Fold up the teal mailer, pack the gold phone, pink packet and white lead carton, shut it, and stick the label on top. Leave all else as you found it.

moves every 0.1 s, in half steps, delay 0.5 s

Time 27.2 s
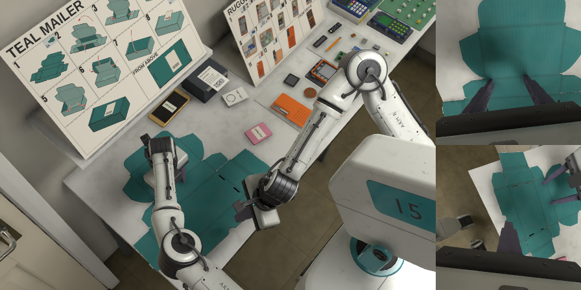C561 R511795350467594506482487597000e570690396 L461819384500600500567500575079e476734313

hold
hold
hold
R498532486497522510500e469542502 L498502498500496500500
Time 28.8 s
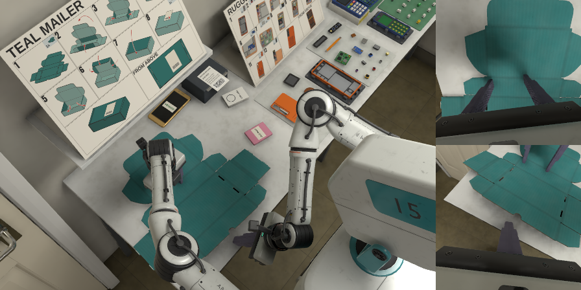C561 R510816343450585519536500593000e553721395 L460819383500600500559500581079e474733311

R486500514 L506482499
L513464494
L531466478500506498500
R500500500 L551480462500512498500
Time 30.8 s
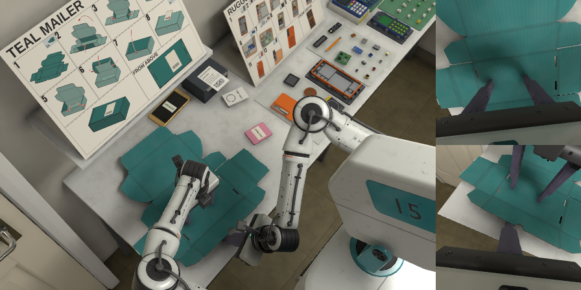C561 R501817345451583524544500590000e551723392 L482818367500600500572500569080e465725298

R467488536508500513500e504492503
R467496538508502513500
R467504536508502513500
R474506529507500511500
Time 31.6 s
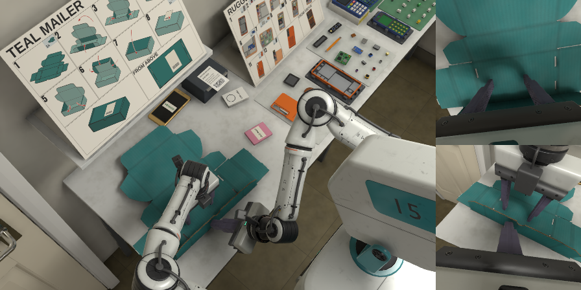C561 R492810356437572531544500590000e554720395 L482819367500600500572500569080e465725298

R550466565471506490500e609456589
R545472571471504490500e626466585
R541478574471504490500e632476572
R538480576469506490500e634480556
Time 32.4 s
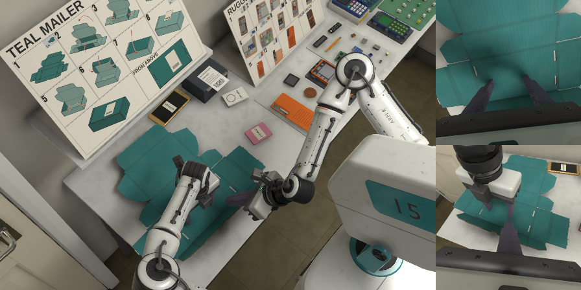C561 R506798372443580516549518585000e583709416 L482819367500600500573500568079e465726298

R490488573467506504540 L499506496519498521500
R453494568466510516540 L501504494539500538500e490458470
R437498566467512520540 L501504492547500545500
R434496568467512522540 L503504490545500544500
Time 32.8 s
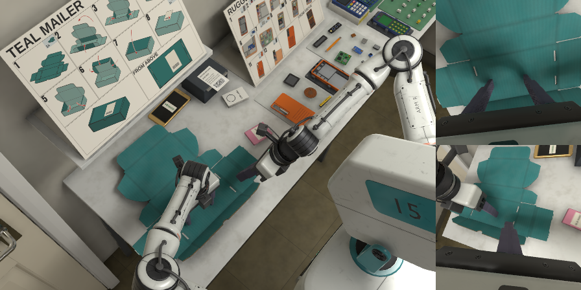C561 R514794388449586499554533577000e609707422 L482819367500600500573500568079e465726298

R434498568467512522540 L503506490545500544500
R434500570467512522540 L505504493543500544500
R433506566467512522535 L507506495527500528500
R431516563467512524500 L506508499507502507500
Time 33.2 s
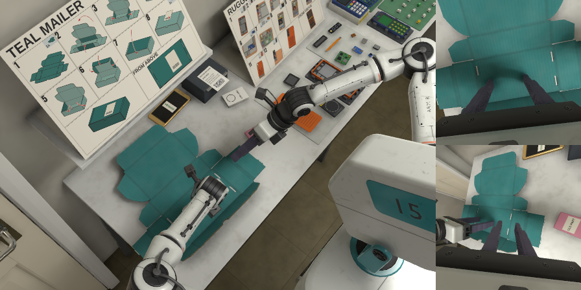C561 R507792404441579481555556562052e618716425 L482818366476594525572500569080e464719293

R430530555467512524500 L504508499498502498500
R435544548467512522500e441608472 L500508498496500497500
R458536527478510513500e459578476
L498508500
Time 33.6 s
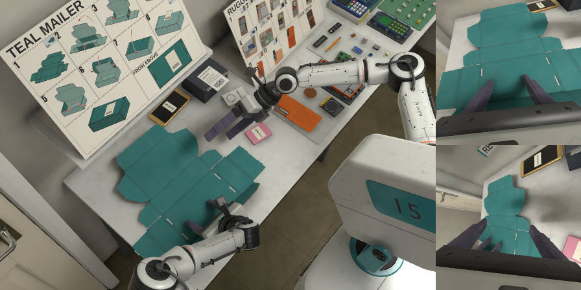C561 R493792419428562469549577540128e613733426 L483817365450570551572500569080e464727297

R496498499
R498500498502500500500
hold
R498502500 L498506500
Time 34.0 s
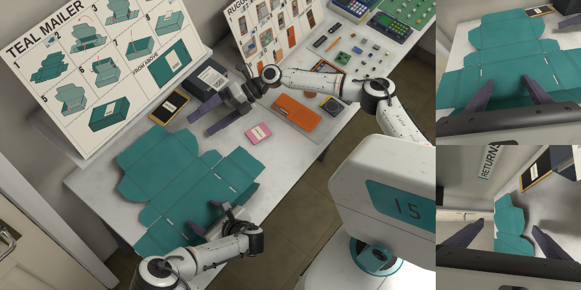C561 R480800429417543463539590517128e602753422 L483817365451570551573500569079e464727297

R491500505500498500500 L498498500
R483500506500496500500 L498486500
R479498507500494500500 L491484507500496500500
R479502505500494500500e462510485 L486494512500492500500e503492510
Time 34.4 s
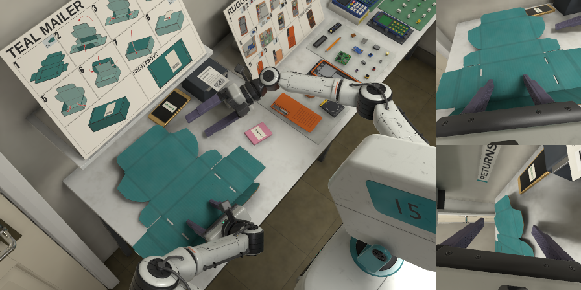C561 R480799429417543464539590517128e602754422 L483817365451570551573500569079e464727297

R480512499e468516486 L488510511500494500500
R481522493 L495520505
R472516486 L500516500
R463506477
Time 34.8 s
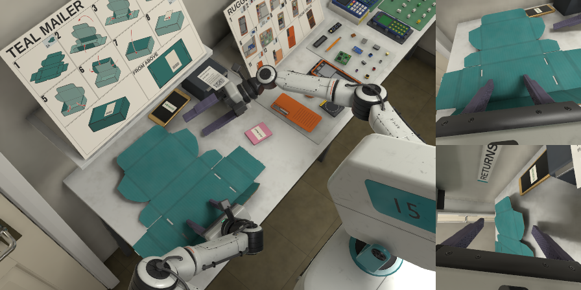C561 R477799430418543462538590518128e597754421 L483815366451571550572500570079e464725296

R457502476 L500508498
R459500476
R469492476507498505500
R481484477515492512500
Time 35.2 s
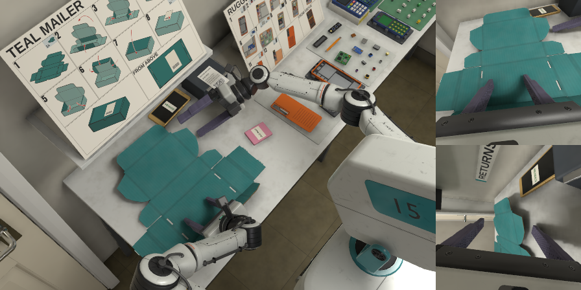C561 R472802428419543460538591519128e590757418 L481817367449571549570500572079e465726298

R491472464522484517500
R496464451530476520500
R513458445532474520500e534490517
R528456443530476518500e547486522
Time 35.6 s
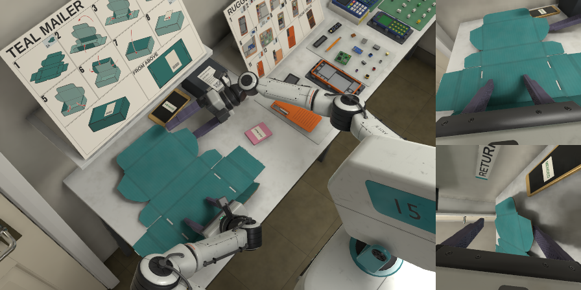C561 R464802423418542461537591521128e584757415 L481817367449570549570500572079e465727298

R535456446526478516500e547484522
R535458446526476516500e542486518
R534470454526476516500e533492512
R531486464526476514500e525494507
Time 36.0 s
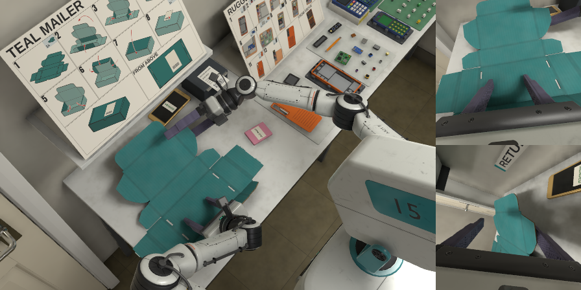C561 R464795414419540456519588544128e588757417 L481817367449570549570500572079e465727298

R529496466526476514500
R531498468526474514500
R532500470526474514500
R532504472526474514500
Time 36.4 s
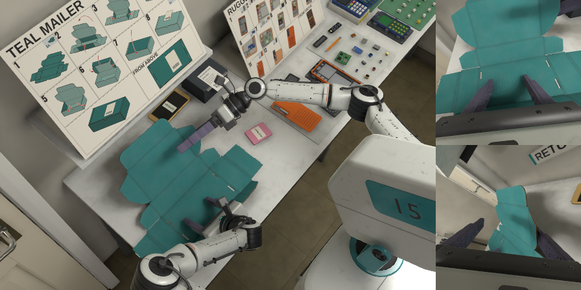C561 R472786403422540452500577564128e598754421 L481816367449570549570500572079e465726298

R534506474527474512500
R534506474527474512500
R535508478526474514500
R535512480526474514500
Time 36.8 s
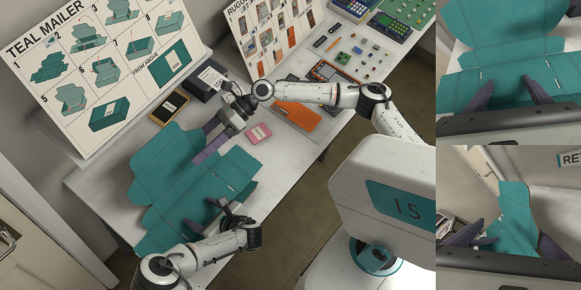C561 R480786396427543446477559578128e603753422 L481817367449570549570500572079e465726298

R535514482526474514500
R537516483528472516500e518496502
R547524482536466521500
R556532477541460524500
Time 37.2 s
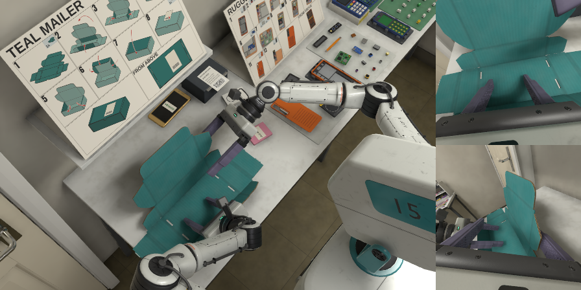C561 R486787392433547443460541582128e606754423 L481817367449570550570500571079e465726298

R554530471530472514500
R547524464514488502500
R542526461
R537530463500500500500
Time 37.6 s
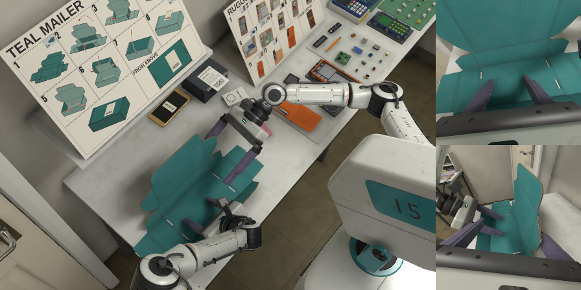C561 R496791387439553441435509575128e611754423 L481817367449571550570500571079e465726298

R516530484511500512500e531506496
R491528507523500523500e521504497
R486532514518500519500
R493538509
